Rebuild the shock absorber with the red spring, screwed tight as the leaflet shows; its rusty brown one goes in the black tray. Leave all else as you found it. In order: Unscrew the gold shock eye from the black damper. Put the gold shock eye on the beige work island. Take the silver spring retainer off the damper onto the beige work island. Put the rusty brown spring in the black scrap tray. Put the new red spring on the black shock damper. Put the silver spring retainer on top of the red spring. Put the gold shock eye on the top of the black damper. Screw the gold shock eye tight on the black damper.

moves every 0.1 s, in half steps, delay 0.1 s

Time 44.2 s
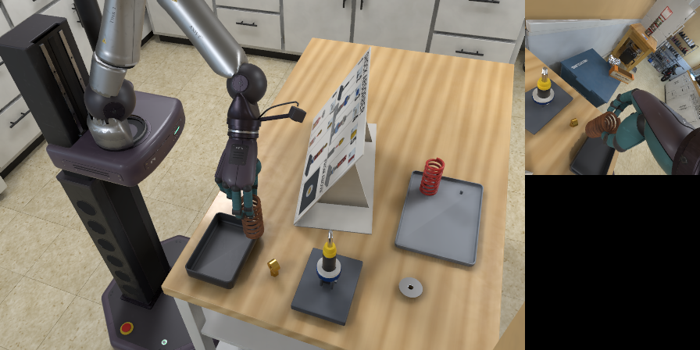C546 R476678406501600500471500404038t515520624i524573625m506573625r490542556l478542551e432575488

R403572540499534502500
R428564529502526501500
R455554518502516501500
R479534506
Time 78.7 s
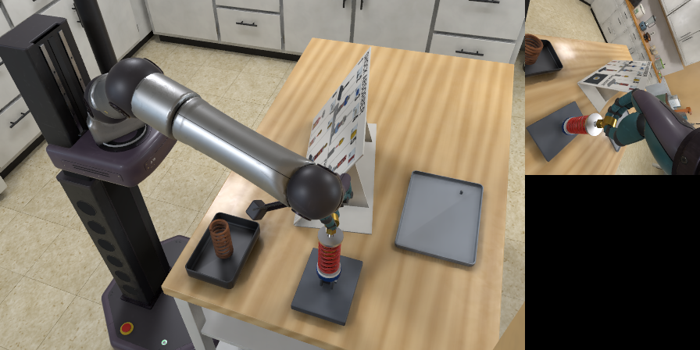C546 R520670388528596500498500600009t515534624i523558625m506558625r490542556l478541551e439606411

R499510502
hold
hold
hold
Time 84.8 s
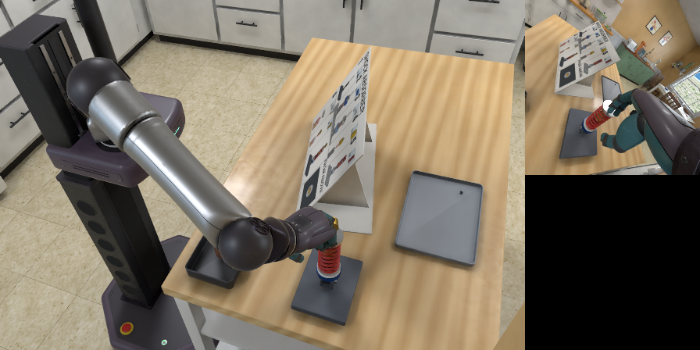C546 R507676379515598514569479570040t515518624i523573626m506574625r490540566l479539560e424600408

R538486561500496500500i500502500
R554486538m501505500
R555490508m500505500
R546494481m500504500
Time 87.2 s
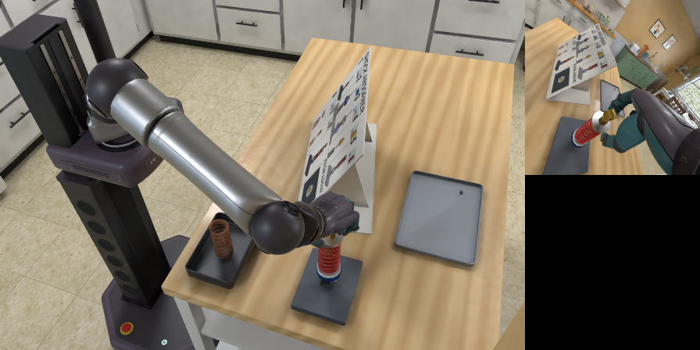C546 R519674383514598516565479573044t515518624i524576625m507578626r490540566l479539560e433606408

R475512454
R457512473m500499500
R448508497i500495500
R445504514498498499500
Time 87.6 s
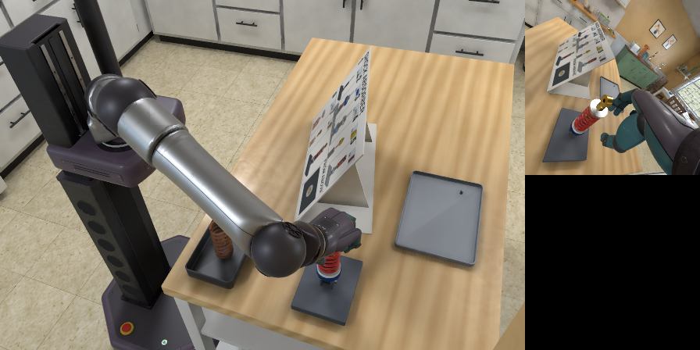C546 R516676375514598516565479573044t515518624i523577625m506576625r490540566l479539560e432610405

R444500524i501497500
R457498537
R475494550500498500500i500501500
R507490562i500502500
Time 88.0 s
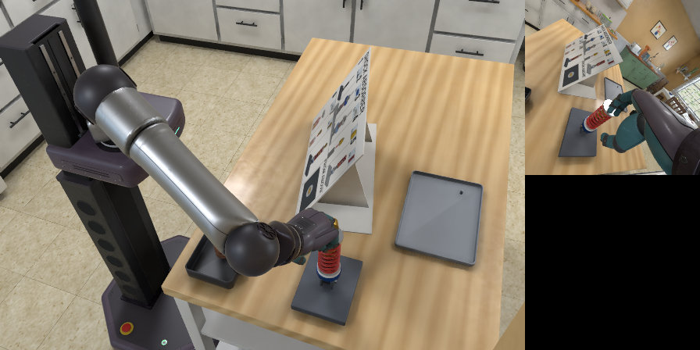C546 R508676377514598515564479574041t515518624i524573625m506575625r490540566l479539560e427604406

R538486561
R566486530500496500500
R577490493497496500500m500505501
R563494473493486499500m500504501
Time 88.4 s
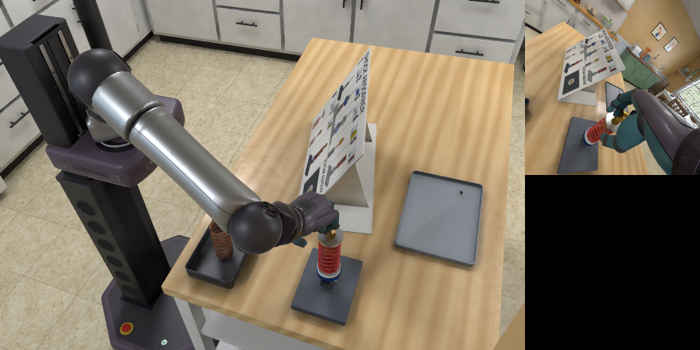C546 R513675386514598516563479575041t515518624i524575625m507574625r490540566l479539560e430603409

R543494475488478496500
R521494486484468495500
R514492496482466493500m500498499
R508494506482466493500
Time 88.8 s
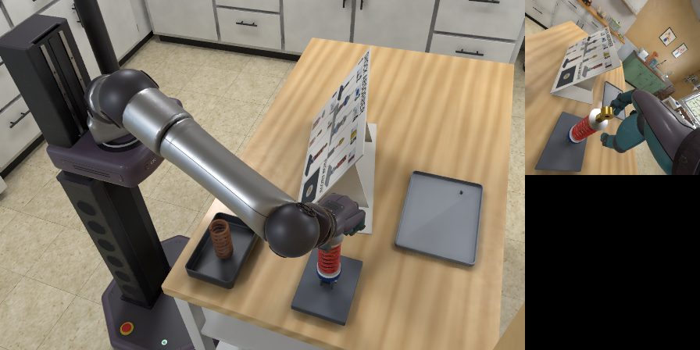C546 R521674382514598511552483584044t515518624i524577625m507577626r490540566l479539560e438611407

R502496517483466492500
R497496526485466490500m500499500
R495496529485466490500
R490496522485466490500
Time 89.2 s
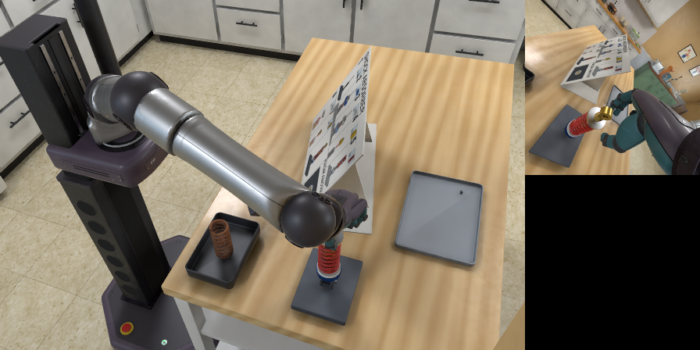C546 R522673384517598505535489593042t515518624i524575625m507576625r490540566l479539560e440611409

R483498517486466489500
R480500512487466487500
R480502509487468487500
R485500506
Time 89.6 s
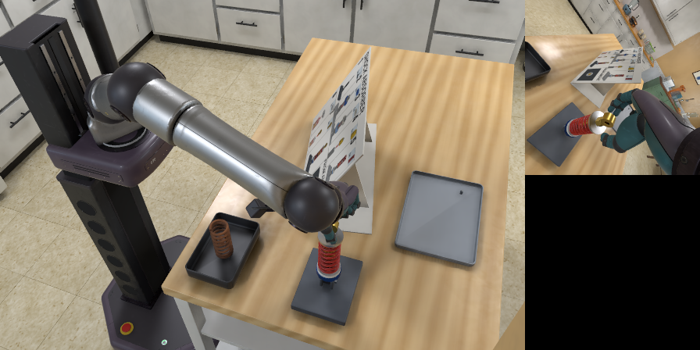C546 R520673387523597501515496599042t515518624i524575625m507575625r490540566l479539560e439608410

R492500504495490496500
hold
hold
R497498503
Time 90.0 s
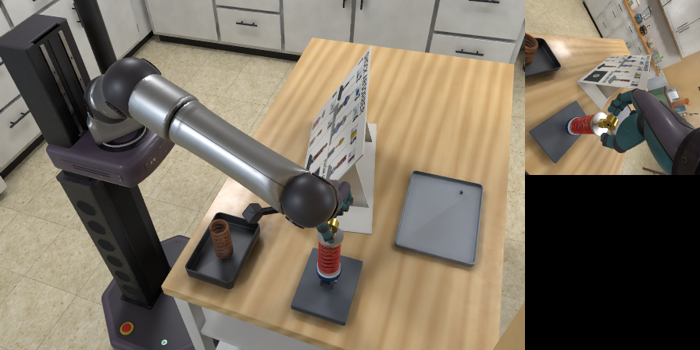C546 R519674387526596499506499600042t515518624i524575625m507575625r490540566l479539560e438606411

hold
hold
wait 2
R499498502498512499500t500504500i500496500m500496500e495484509
R497500503498526499500
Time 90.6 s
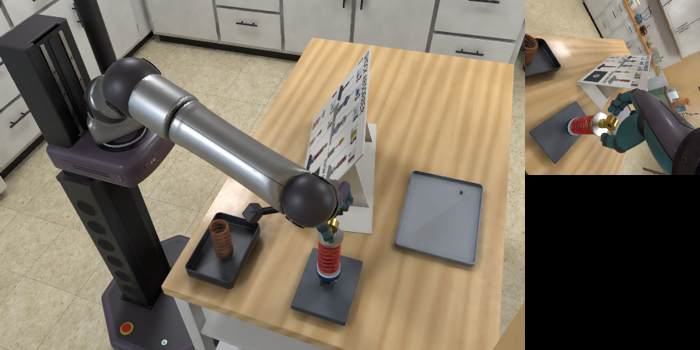C546 R519673387526597499506499600042t515518624i524575625m507575625r490540566l479539560e437606411

R496498505497536497500t500504500i500496500m500496500
R496498505498538496500t500504500i500496500m500496500
R497498503500526497500i500496500m500496500
Rt500504500i500496500m500496500
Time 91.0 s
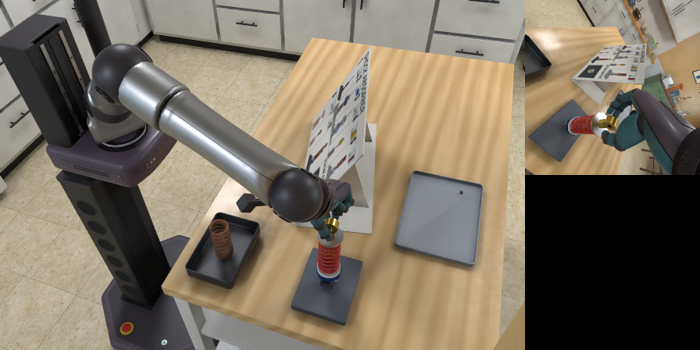C546 R519673387527596494523500597032t515523624i524570625m507570625r490540566l479539560e434600413

R499500502500504500500t499504500i500496500m500496500
Rt499504500i500496500m500496500
Rt500504500i500496500m500496500
Rt500504500i500496500m500496500
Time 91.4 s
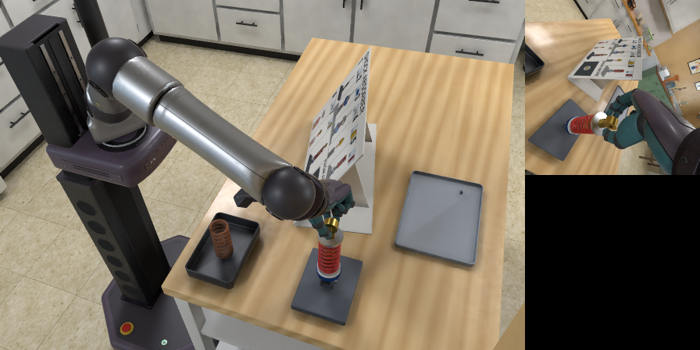C546 R519674387527596492529500596021t515528624i524564625m507564625r490540566l479539560e432598414

Rt500504500i500496500m500496500
Rt500504500i500496500m500495500
Rt500504500i499500500m500501500
Rt500502500i500501500m500501500
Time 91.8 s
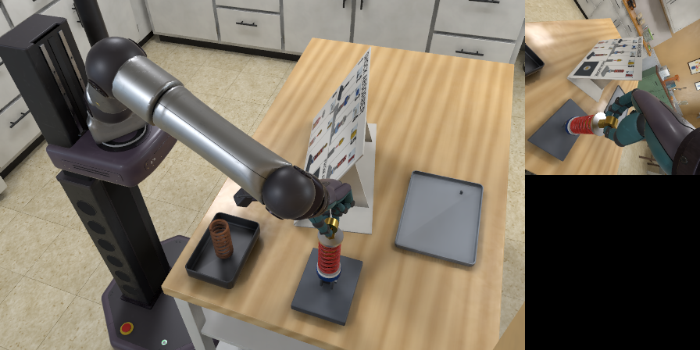C546 R519674388527596492529500596014t515532624i524561625m507561625r490540566l479539560e432598414

Rt501512496i499493498m499493497r500500499l500500499
R499498502500502500500t503524490i498486495m499486494r500500497l500500497
R499498502500510500500i498486495
R499498502500522500500i498486495m499487494r500500497l501500497
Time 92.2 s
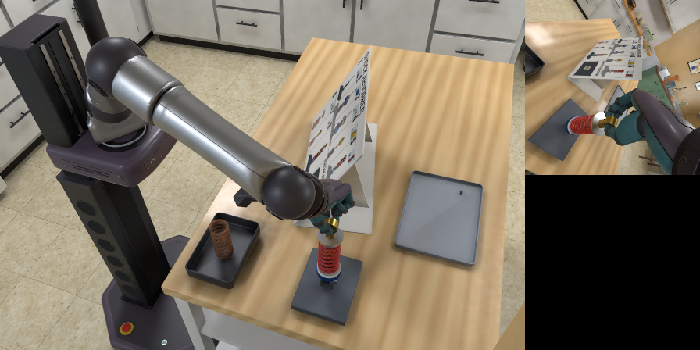C546 R519673387526596492529500596009t514536623i524560625m506560625r490540564l479540558e432598414

R499498504500538500500t504525489i497485494m499485493r500500497
R499498504500550500500t505528487i497484493m499484492l501501498
R499498504498558499500t506531485i497483493m498482491r500500497l500500498
R499498504498562499500l500500498
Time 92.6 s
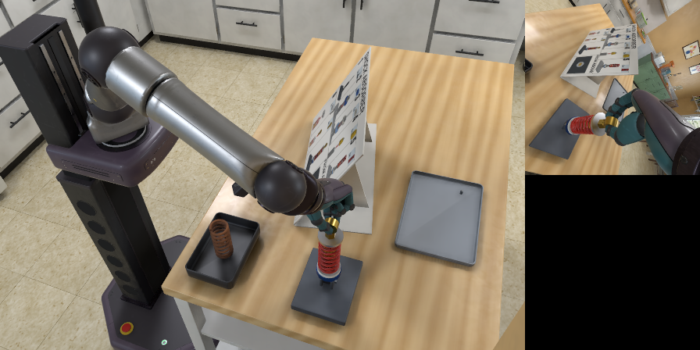C546 R519674388524596487546500589008t513536623i523558625m507560625r490540561l479540555e430594417

R500498503498562499500r500501497l500500498
R500498503500562500500t508531485l500501498
R500498503500562500500
R500498503501562498500r500501499l500501499
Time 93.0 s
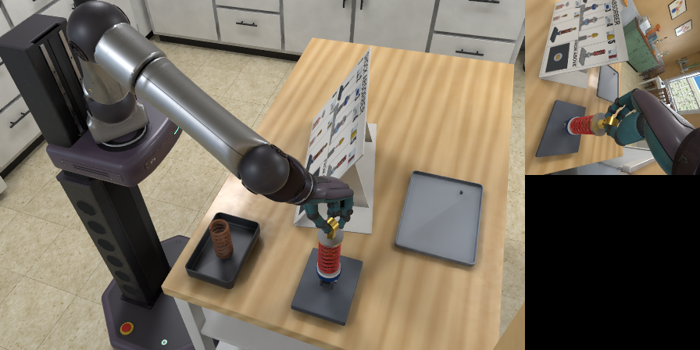C546 R519674388518596479574500567008t513536623i524558625m500559625r490541558l479540552e426587424

R500498503498562499500
R500498503498560499500
R500498503498552499500t507531485i496483493m505482491r499501499l500501499
R500498503500540500500
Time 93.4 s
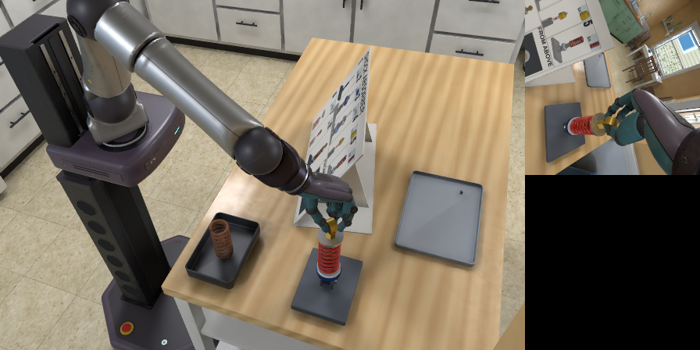C546 R519674388509596474595500532008t513536623i524558625m500559625r490542557l478541552e426580435

R499498502500524500500
R499498502500512500500
hold
R497498500t508531485i498485493m501482491r500501500
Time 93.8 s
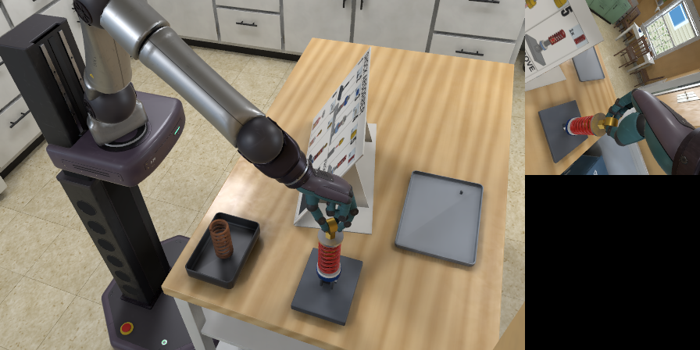C546 R520674388506596473598500519008t512535623i522557625m504560625r490542556l478542551e427579438

hold
Rt508530486i499485494m499483492
Rt508529487i499486494m496485493
R496498502
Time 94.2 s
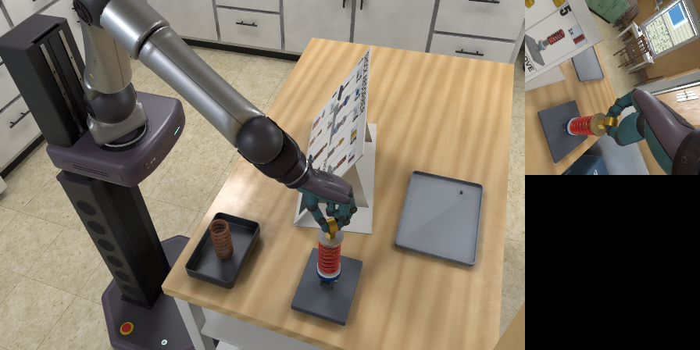C546 R520674388506596473598499519008t512536623i524557625m508560625r490543556l478542551e427579438

Rt509527488
Ri497487494
Rt509526489
Ri497487495
hold
Rt510527488
Ri501507500
Ri500507500
R496498502i499507500m498484492
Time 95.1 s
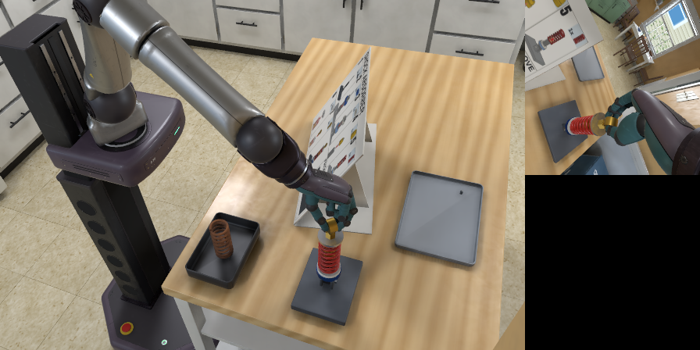C546 R519674388506596473598500519009t513537623i524560625m507561626r490543556l478542551e427579438

Rt508525489i500507499m498482491
Rt508524489i501505499
Ri502502500
hold
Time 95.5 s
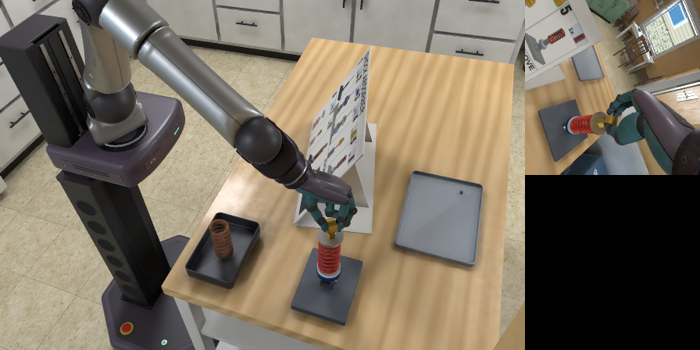C546 R519673388506596473598500519012t514538623i525568624m508561626r490543556l478542551e427579438

hold
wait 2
R501498506500512500500
R501498506500522500500
R502500507500538500500
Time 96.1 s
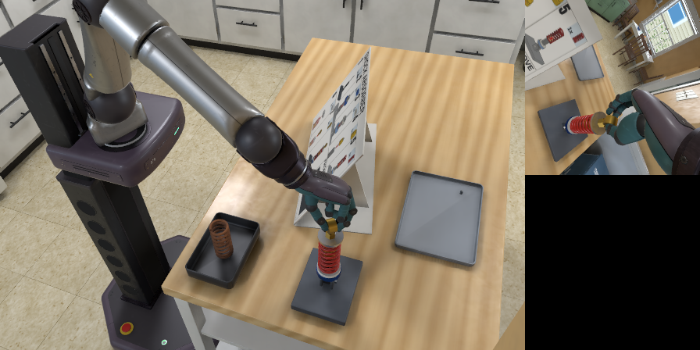C546 R519673388505596473599500516012t514538623i526568624m508562626r490543556l478542551e427579438

R503500505500550500500
R503500505500558500500
R503500505500560500500
R505500504500560500500
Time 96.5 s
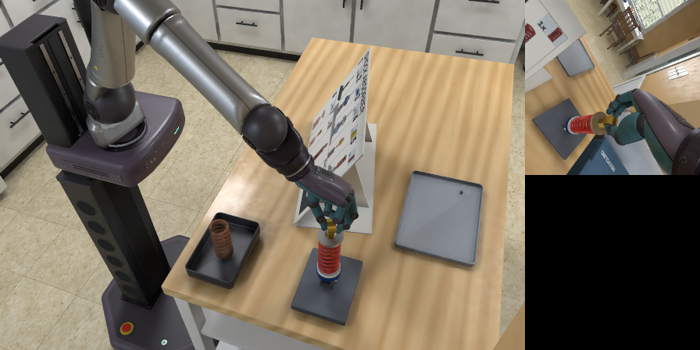C546 R519674388496596473599500485012t513538623i526568624m508562626r490543556l478542551e434578450

R505500504500560500500
R505500504500562500500
R504500501499562502500
R504498501499562502500
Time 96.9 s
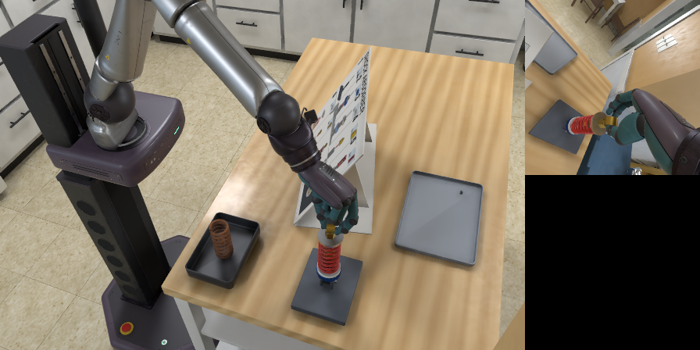C546 R520674388487596476588500452013t511537623i526568624m508562626r490543556l478542551e445581466

R504498501499560502500e578558594
R504498501500552500500
R504496501499542502500
R502496501500526500500
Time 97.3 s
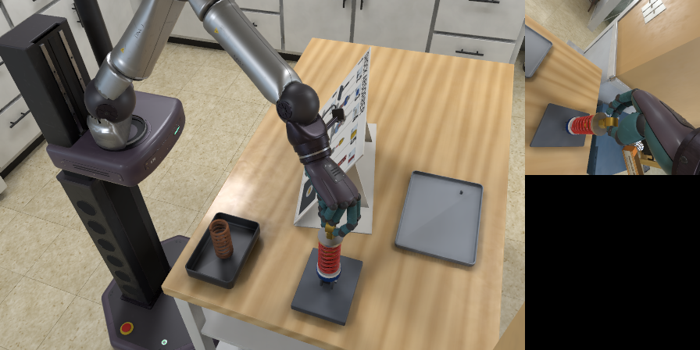C546 R520674388481596481570500428013t510537623i526568624m509563626r490543556l478542551e456589478

hold
R500496500500506500500
hold
hold
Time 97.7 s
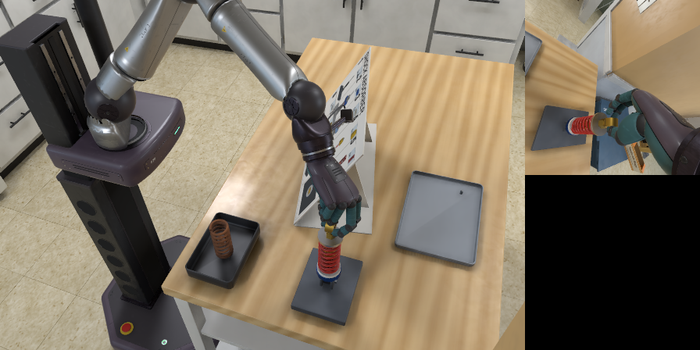C546 R520674388480596482566500425014t510537623i526568624m509563626r490543556l478542551e457590480

R500498503500500500500t509519493m497485494
R500498503500498500500t503507498m499495498
Rt500499500i500501500m500501500
Rt501497500i500504500m501503500
